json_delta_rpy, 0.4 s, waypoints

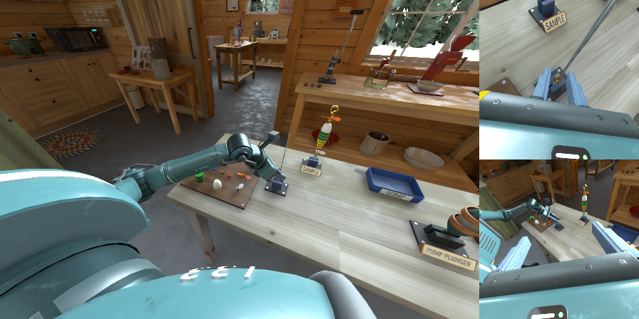R 288 -308 363, 54 79 -28, 83 -56 3, 110. L 512 98 67, 51 -49 -70, -69 -72 0, 28. Base. Head 28 41. Camera 104 39 474, 66 35 -66, 47 -88 0

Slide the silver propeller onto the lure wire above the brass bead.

{"right": {"position": {"x": 0.0, "y": -0.1, "z": 0.0}}, "left": {"position": {"x": -57.1, "y": 72.8, "z": 12.0}, "rotation": {"roll": 0.3, "pitch": 0.8, "yaw": 24.0}}, "base": {"forward": 0.0, "left": 0.1, "turn_left": 0.0}, "head": {"pan": -0.1, "tilt": 0.0}}
